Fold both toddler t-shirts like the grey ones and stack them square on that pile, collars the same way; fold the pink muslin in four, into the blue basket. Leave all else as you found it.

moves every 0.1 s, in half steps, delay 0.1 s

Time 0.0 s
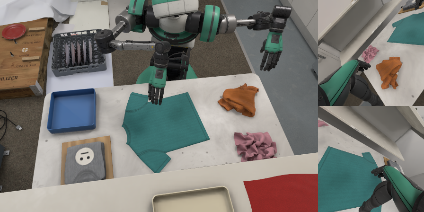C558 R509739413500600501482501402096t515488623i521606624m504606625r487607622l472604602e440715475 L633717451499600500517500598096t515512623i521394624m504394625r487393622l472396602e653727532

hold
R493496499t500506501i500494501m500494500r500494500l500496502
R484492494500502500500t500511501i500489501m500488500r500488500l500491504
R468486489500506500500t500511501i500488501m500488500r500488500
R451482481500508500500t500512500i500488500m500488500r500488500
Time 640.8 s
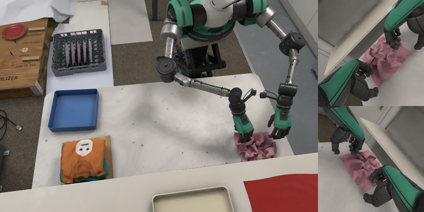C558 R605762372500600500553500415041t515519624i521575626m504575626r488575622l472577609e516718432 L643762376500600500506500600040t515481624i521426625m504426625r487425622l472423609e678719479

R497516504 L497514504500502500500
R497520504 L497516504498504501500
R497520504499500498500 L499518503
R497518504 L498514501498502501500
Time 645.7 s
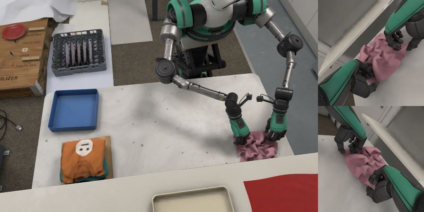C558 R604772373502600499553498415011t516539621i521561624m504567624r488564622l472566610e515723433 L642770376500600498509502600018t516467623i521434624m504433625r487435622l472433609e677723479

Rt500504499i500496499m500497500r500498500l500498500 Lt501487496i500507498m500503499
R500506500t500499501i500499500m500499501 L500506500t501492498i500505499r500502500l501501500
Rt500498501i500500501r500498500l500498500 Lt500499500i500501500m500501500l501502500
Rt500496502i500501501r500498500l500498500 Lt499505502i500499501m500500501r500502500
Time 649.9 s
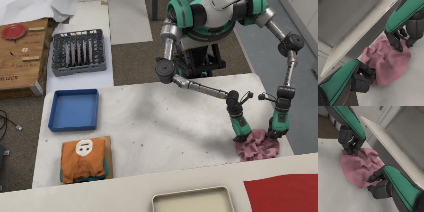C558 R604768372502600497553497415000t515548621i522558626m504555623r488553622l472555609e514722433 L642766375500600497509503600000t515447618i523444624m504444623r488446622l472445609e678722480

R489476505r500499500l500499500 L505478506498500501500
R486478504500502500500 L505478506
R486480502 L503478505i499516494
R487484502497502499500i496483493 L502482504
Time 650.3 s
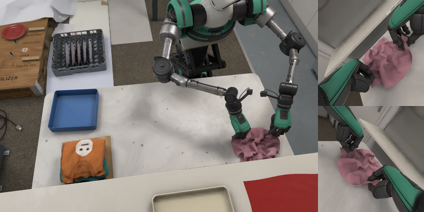C558 R602763373502600497552496415000t515550620i524556625m503555624r488552622l472554610e511720433 L643761377499600496509504600000t515447619i521443625m504444624r488447622l472445609e680721481

R490488502 L502488504m501506498
R494494501500500500500 L502494504t503485492r500501500
R498496501m501494498 L501496502l500501500
Lt503484491
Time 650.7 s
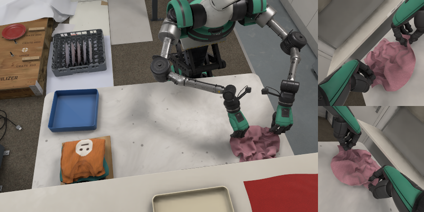C558 R600760373502600496551495414000t514550620i521557625m503555624r488552622l472554609e509719433 L643758377499600496509504600000t516448619i523445625m504445624r488447622l472445609e681720481

Lm500506497
hold
R498498501i499482492
R496494500 L501494502497500499500
R494488501497502499500 L500486504496498500500
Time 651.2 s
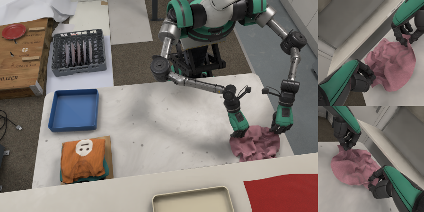C558 R600760373502600496552495414000t514550620i523556625m503555624r488552622l472554609e509719433 L643758377499600496509504600000t515447619i523445625m504445624r488448622l472446609e681720481

R489478501496502497500i496484493 L500476504496498500500
R483470501494504496500t504519490 L500470504494498501500
R480466500494504496500 L499464507494496501500
R481462502494504496500r500499500l500499500 L500460509493496499500
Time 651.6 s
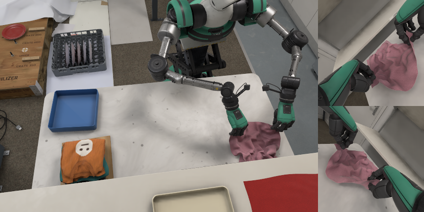C558 R597755373504600492549491414000t514551620i525553625m503556624r488552622l472554609e506718434 L644753378499600492507509599000t515447619i523445625m504445624r488448622l472446609e682719482

R480460500494504496500m501493497e479482503 L499458507491496500500
R480460500495504498500 L498460505492496502500e512484507
R482460500495504498500 L500460504492496502500
R483460501494504496500 L501460506493496499500
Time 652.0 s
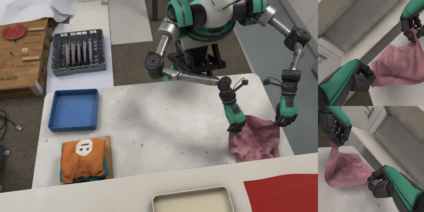C558 R593746373506599488547486413000t514551620i525554625m504556625r488551622l472553609e502715435 L643744379499599485504515599000t515447619i523445625m504445624r488448622l472446609e685716484

R482460500494504496500 L501458506491496500500
R482458500492504497500 L500458504491498500500
R483458501491504495500 L498460505491498500500
R485460501491504495500 L497460504491498500500
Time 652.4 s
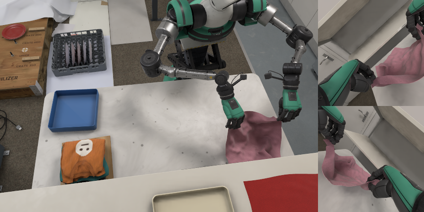C558 R589737372509598482543480412000t514551620i525554625m504556625r488551622l472553609e498713436 L643735380500598479502521598000t515447619i523445625m504445624r488448622l472446609e687714485

R484460499492504497500 L499460503491498500500
R485460501492504497500 L500460504491496500500
R485458501491504495500 L498460505491496500500
R485458501491504495500 L498458505491498500500
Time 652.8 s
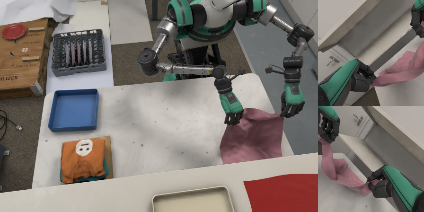C558 R586728372511596475540473412000t514551620i525554625m504556625r488551622l472553609e495711437 L643726381501596472499528596000t515447619i523445625m504445624r488448622l472446609e688712486

R487458500490504498500e487484506 L497458504489498501500
R487460502490504498500e489484505 L499460503489498501500
R487458502491504495500e489488505 L499460503491498500500
R487460500491504495500e491490504 L499462503491496500500
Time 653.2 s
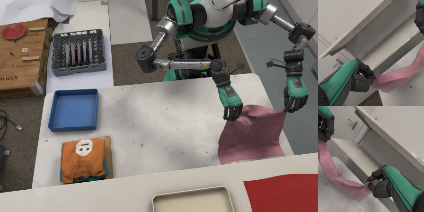C558 R583719372513594468537466413000t514551620i525554625m504556625r488551622l472553609e492708438 L643718381501594465498535594000t515447619i523445625m504445624r488448622l472446609e688710487

R488462499492504497500 L496464502492498502500
R491468500494504496500 L496468502494498501500
R494476501495504498500 L499476503496498500500
R496486500497502499500 L499486503496500500500
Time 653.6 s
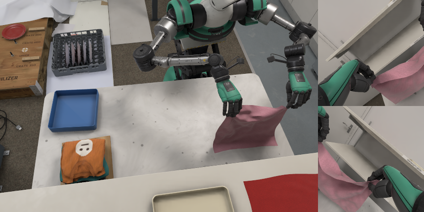C558 R581712371515592463533460414000t514551620i525554625m504556625r488551622l472553609e490706439 L642710381502592460496540592000t515447619i523445625m504445624r488448622l472446609e688708487

R498494501 L500494500
R500498500
hold
hold
hold
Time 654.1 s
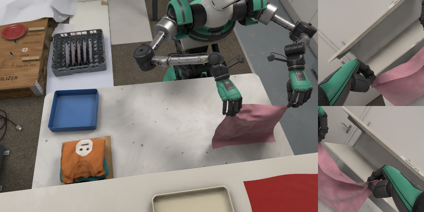C558 R581710371515591462532459415000t514551620i525554625m504556625r488551622l472553609e490706439 L642709381502591459496541591000t515447619i523445625m504445624r488448622l472446609e689708487

hold
hold
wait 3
R498494501 L501494502e502490499
R496488500497502499500 L500488500500498500500
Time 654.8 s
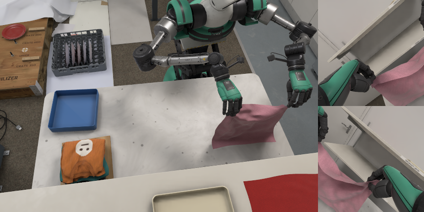C558 R581710371515591462532459415000t514551620i525554625m504556625r488551622l472553609e490706439 L642709381502591459496541591000t515447619i523445625m504445624r488448622l472446609e689708487

R495482498 L500482500497498499500
R493474499497502499500 L498474501
R491470500497502499500 L498470501497498499500
R491466500496504500500 L498468501497498499500
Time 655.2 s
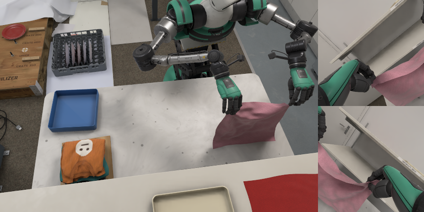C558 R579706371515591460531458415000t514551620i525554625m504556625r488551622l472553609e490705439 L642705381502591458495542590000t515447619i523445625m504445624r488448622l472446609e688706486

R490466498496504500500 L498466501496498500500
R490466498497504499500 L498466501
R490466498497504499500e498484501 L498466501497498499500
R490466498497504499500 L498466501497496499500
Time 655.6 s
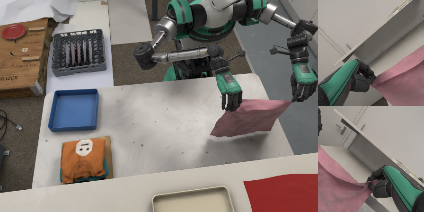C558 R577699370514590458528455415000t514551620i525554625m504556625r488551622l472553609e491703439 L642698381503590456494544589000t515447619i523445625m504445624r488448622l472446609e687703485

R490468498497504499500 L498468501496498500500
R493474499497502499500 L498472501
R496480500497502499500 L500480500497498499500
R496486500 L500486500
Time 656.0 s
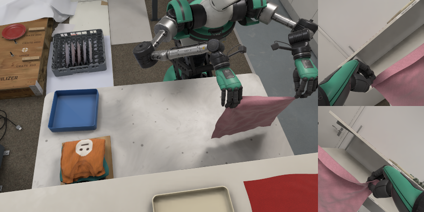C558 R575693369514589456526454415000t514551620i525554625m504556625r488551622l472553609e491700439 L642691381504588454493547588000t515447619i523445625m504445624r488448622l472446609e686701484

hold
hold
hold
hold
